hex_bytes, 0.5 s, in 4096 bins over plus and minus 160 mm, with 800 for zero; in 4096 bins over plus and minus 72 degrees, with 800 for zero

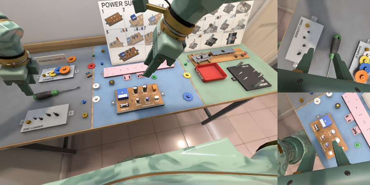R 28 240 243, -38 93 2, 6 0 100, 40. L -405 329 233, -34 93 -12, -35 -1 94, 46. Base. Head -12 58. Camera 464, 0 85 53, 100 0 0

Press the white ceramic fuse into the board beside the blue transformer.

done
